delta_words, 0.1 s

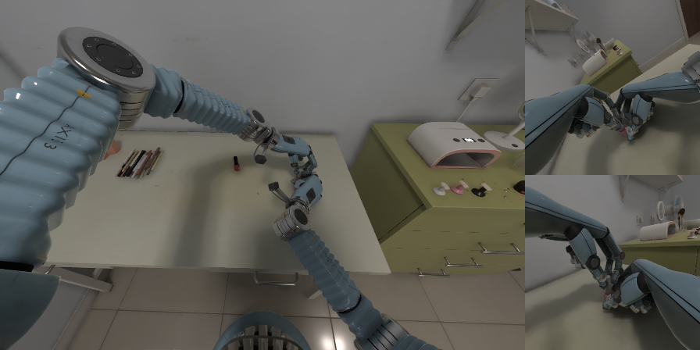R 131 486 415, -37 64 67, 84 -9 54, 0, tips 19 73 128, 16 108 128, 6 64 79, -10 64 58, -22 63 51. L 127 442 421, 0 100 -1, -99 0 -16, 0, tips 19 -82 126, 26 -103 128, 5 -90 125, -10 -65 57, -22 -62 51. Camera 510, 0 74 67, 100 0 0

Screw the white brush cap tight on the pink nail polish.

R left 1 down 1 tipaway 0 open 1t498506498i501492499m500499498r500500500l501500500 L up 1 tipaway 0t499494498i499507499m500501500r500500500l501500500
